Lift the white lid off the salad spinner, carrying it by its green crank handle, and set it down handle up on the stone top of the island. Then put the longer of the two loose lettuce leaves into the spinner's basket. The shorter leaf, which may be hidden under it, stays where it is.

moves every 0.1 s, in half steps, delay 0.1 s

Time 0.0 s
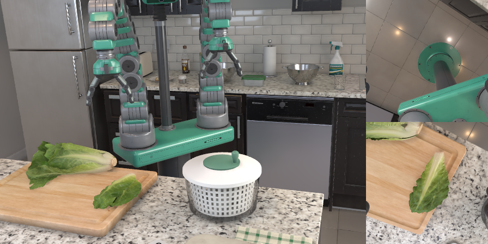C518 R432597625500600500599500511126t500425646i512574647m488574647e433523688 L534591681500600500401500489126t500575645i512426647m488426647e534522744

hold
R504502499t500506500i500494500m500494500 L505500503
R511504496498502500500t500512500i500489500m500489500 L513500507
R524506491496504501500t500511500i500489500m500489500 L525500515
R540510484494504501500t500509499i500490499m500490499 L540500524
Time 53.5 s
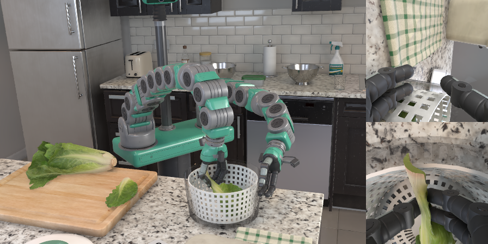C518 R515661582492599514586500551000t500489644i512506645m488507644e494580627 L552653552460544419479410462030t500524646i512477647m488477647e560612668

R501532496
R501530496504500503500
R503524496
hold
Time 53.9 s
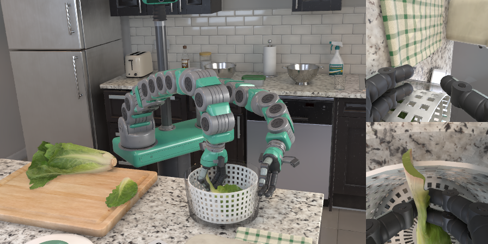C518 R514664581490598517586500551000t500489644i512505644m488503641e495584625 L552653552460544419479410462030t500524646i512477647m488477647e560612668

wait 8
Lm500502499
hold
hold
hold
hold
hold
hold
hold
Lm500501500
hold
hold
hold
hold
Lm500501499
hold
hold
hold
hold
hold
hold
Lm500501500
hold
hold
R505506497
R505496497498500498500
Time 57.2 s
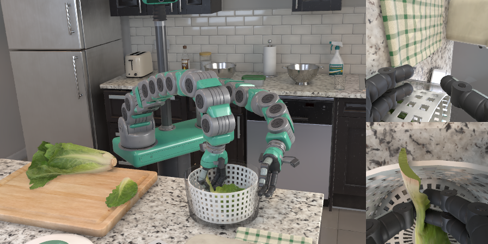C518 R514665581489598517586501551000t500489644i512503644m488502641e495585625 L552653552460544419479410462030t500524646i512477647m488477647e560612668

R505486497496500497500
R503476496496498497500
R502470498
R502466500496500497500
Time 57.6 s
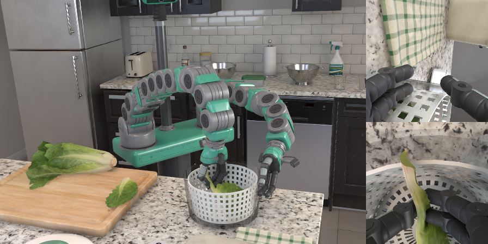C518 R515661581491598515586500551000t500489645i512503644m488503642e494581626 L551653552460544420479410461029t500524646i512477647m488477647e560612668

R504464501
R504462501496500499500i500498500m500498500
R502462500496500499500
R500464500t500507497
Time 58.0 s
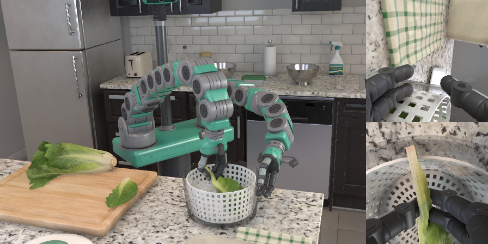C518 R515653581492599512586500551000t500491644i512503644m488505644e493577628 L551653553459544420480410461029t500524646i512477647m488477647e560612668

R502464500498500498500i500498499
R502464502
R502468502498500500500i500497499m500496499
R502478498
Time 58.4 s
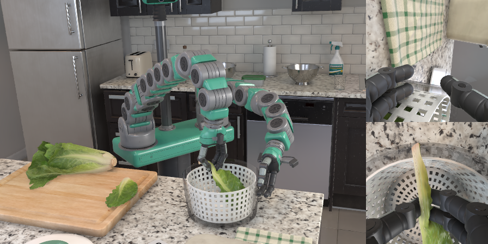C518 R515645581494599511586500551000t500491644i512503645m488506645e492573630 L551653553459544420480410461029t500524646i512477647m488477647e560612668

R500488498
Rt500506498
hold
R500500500m500495498
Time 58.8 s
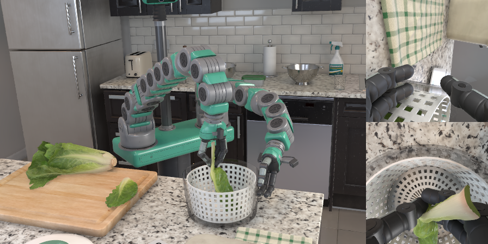C518 R515642581494599510586500551000t500493643i512502645m488506645e492572630 L551653553459544420480410461029t500524646i512477647m488477647e560611668

Ri500497499
Rm500494498
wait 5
R501506496
R504514493 Lm500499500
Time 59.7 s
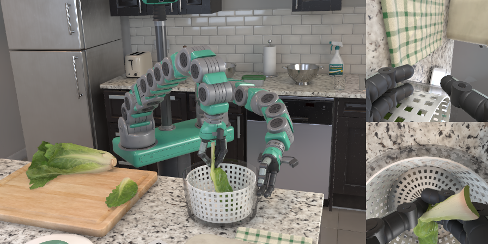C518 R515642581494599510586500551000t500493644i512502645m488507646e492573630 L551653553459544420480410461029t500524646i512477647m488477646e560611668

R504522489
R505530485
R503534484
R503532486
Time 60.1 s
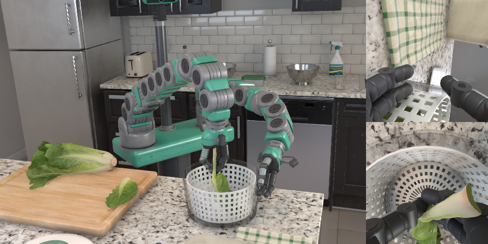C518 R516647578493599510586500551000t500493644i512502645m488506646e493577628 L551653553459544420480410461030t500524646i512477647m488477647e560611668

R504530489
R504530489
R502530490 Lm500501500
R501530494i500497499
